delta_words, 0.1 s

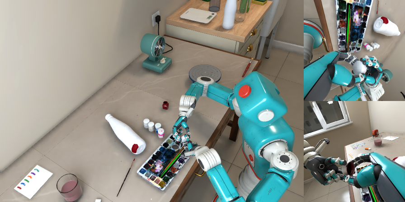R 69 795 627, 31 34 -89, -94 -1 -33, 24, tips 9 14 82, 16 48 83, 4 47 83, -6 27 38, -14 27 35. L 74 793 618, -35 -11 93, 4 -99 -11, 24, tips 10 -14 82, 16 -49 83, 5 -48 83, -6 -26 38, -14 -26 35. Camera 966, -5 69 73, 100 7 0

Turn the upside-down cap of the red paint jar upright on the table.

R right 0 open 2t501498500i500502500m500502500r500500501l501500500 L right 0 close 15t499495499i499503499m500502500r500499500l500499501
